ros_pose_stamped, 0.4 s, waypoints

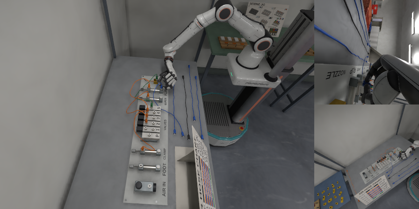R 699 233 63, 57 63 -52, -71 70 7, 0, tips 21 52 154, 26 78 158, 9 64 89, -14 61 79, -32 59 72. Base. Camera 741 1010 903, -2 -60 -80, -100 -5 6
pose: {position: {x: 0.6994, y: 0.2328, z: 0.0627}, orientation: {x: -0.320, y: 0.812, z: 0.218, w: 0.437}}
gripper: {position: 0.0000}
thumb: {thumb_x: 0.0206, thumb_y: 0.0517, thumb_z: 0.1544}
index: {index_x: 0.0263, index_y: 0.0783, index_z: 0.1583}
middle: {middle_x: 0.0095, middle_y: 0.0641, middle_z: 0.0895}
ring: {ring_x: -0.0145, ring_y: 0.0609, ring_z: 0.0792}
little: {little_x: -0.0316, little_y: 0.0590, little_z: 0.0720}
base: {forward: 0.0000, left: 0.0000, turn_left: 0.000}

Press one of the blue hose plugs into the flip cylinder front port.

pose: {position: {x: 0.6968, y: 0.2307, z: 0.0685}, orientation: {x: -0.323, y: 0.813, z: 0.213, w: 0.436}}
gripper: {position: 0.0005}
thumb: {thumb_x: 0.0209, thumb_y: 0.0507, thumb_z: 0.1545}
index: {index_x: 0.0258, index_y: 0.0786, index_z: 0.1584}
middle: {middle_x: 0.0095, middle_y: 0.0638, middle_z: 0.0890}
ring: {ring_x: -0.0145, ring_y: 0.0607, ring_z: 0.0795}
little: {little_x: -0.0314, little_y: 0.0588, little_z: 0.0725}
